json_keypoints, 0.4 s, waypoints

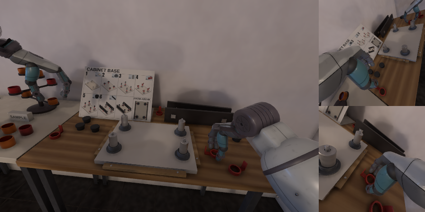R 804 -183 26, -1 0 -100, 94 33 0, 48, tips 21 24 153, 33 92 154, 9 92 154. L 612 458 219, -1 -1 -100, -92 38 0, 52, tips 21 -22 154, 34 -94 155, 9 -94 154. Camera 282 -114 436, 85 32 -43, 38 -93 5
{"right": {"points": [804.3, -183.0, 145.6, 771.6, -193.8, 25.8, 835.6, -171.6, 25.4], "thumb": [21.3, 23.8, 153.1], "index": [33.3, 91.5, 154.2], "middle": [9.0, 92.3, 154.5]}, "left": {"points": [612.9, 458.7, 338.9, 579.0, 471.7, 219.0, 645.5, 444.2, 218.8], "thumb": [21.1, -21.6, 153.5], "index": [33.8, -93.7, 154.9], "middle": [8.7, -94.3, 154.2]}}

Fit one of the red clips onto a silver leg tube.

{"right": {"points": [804.1, -182.9, 138.6, 773.1, -193.3, 18.7, 834.3, -172.0, 18.5], "thumb": [21.2, 24.5, 153.1], "index": [33.3, 89.7, 154.7], "middle": [9.1, 89.8, 154.4]}, "left": {"points": [612.6, 459.0, 339.0, 578.9, 471.9, 219.1, 645.1, 444.5, 218.9], "thumb": [21.2, -21.6, 153.6], "middle": [8.7, -94.4, 154.1]}}
